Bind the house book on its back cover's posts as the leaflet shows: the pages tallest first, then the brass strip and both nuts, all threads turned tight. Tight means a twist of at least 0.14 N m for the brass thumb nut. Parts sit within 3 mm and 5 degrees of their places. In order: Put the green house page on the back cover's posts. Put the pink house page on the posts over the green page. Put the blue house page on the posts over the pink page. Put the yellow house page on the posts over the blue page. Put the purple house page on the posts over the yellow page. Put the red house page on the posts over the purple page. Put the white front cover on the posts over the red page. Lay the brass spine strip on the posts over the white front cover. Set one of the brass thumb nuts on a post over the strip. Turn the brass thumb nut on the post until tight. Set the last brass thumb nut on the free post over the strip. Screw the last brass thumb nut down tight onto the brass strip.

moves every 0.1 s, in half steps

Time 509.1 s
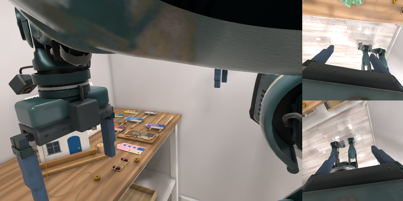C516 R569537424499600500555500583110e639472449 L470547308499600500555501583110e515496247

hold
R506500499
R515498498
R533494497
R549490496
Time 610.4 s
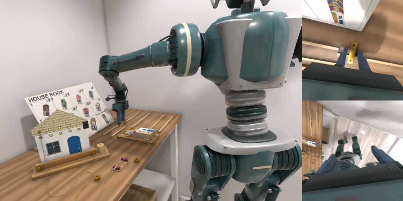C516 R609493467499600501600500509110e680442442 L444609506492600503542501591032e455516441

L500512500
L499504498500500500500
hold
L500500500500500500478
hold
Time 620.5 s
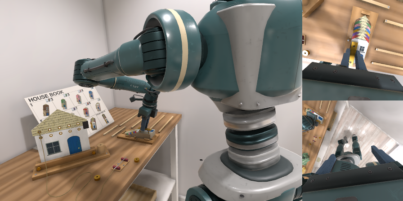C516 R573493431499600500594501534110e648442425 L485597449475596510541501591017e445517400

L500486500
hold
L500500500
hold
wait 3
L500506500
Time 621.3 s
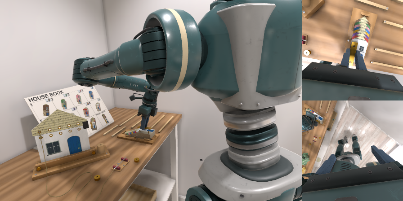C516 R572493431499600500594500534110e648442425 L485595449475596510541501591017e444516399

L500512500
L500514500
L500514500501500502500
L500514500
L501512502
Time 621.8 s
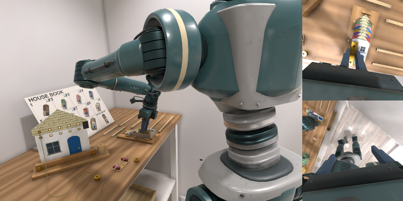C516 R573493431499600500594500534110e648442425 L485599449475596511541501591017e445518400

L499508503
hold
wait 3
L498498501
L500488500
L500480500500502500500
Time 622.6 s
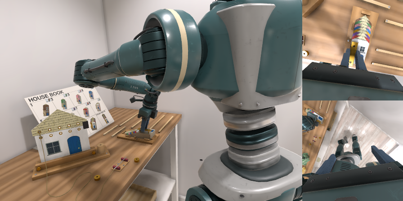C516 R572493431499600500594500534110e648442425 L485597449475596511541501591017e445517400

L500480500501502502500
hold
hold
L500500500
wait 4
L500506500
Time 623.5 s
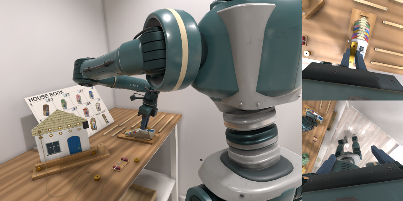C516 R572493431499600500594500534110e648442425 L485596449474596511542500591017e445516400

L500512500
L500514500
L501514502
L501514502
L500512500
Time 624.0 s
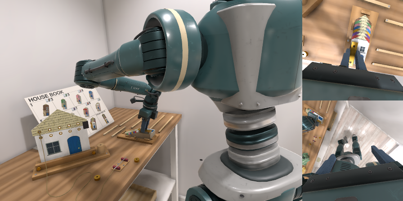C516 R573493431499600500594500534110e648442425 L485599449474596511542501591017e445518400

hold
hold
L500508500
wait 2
L498502501
L497498499
L496500500
